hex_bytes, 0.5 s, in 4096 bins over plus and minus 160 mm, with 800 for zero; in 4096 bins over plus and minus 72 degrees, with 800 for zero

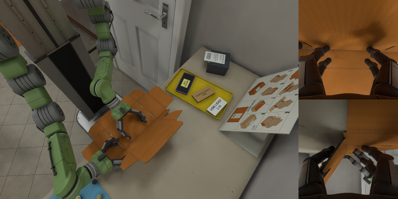R -157 748 172, 58 53 62, -74 3 67, 65, tips 18 -40 147, 18 41 146, -18 40 147, -18 -44 146. L -99 749 270, 55 67 -50, 67 1 74, 92, tips 18 54 146, 18 -54 147, -18 -55 147, -18 55 147. Base. Camera 1578, -4 87 50, 100 4 0

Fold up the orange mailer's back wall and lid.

7B78327D481280580D7EC8008008008007F47FF80080080080083A80582E8028278008008003E580180F7FF8007F47F6800800800800800800800800800
